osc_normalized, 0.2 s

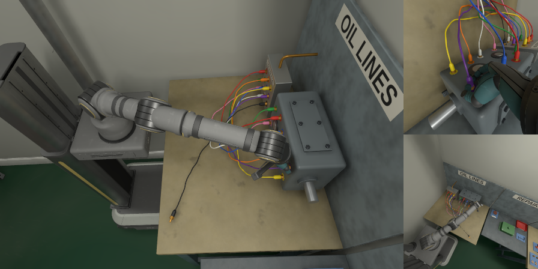R 659 -228 136, 59 -37 -72, -3 88 -47, 1, tips 18 31 88, 16 51 92, 5 38 53. Base. Camera 431 -516 810, -5 54 -84, 100 -1 -7

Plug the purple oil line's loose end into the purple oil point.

[-0.030, 0.014, 0.019, 0.000, 0.000, 0.000, 0.93, 0.003, -0.019, 0.003, -0.002, 0.028, 0.005, 0.000, 0.000, 0.000, 0.003, 0.000, 0.001]
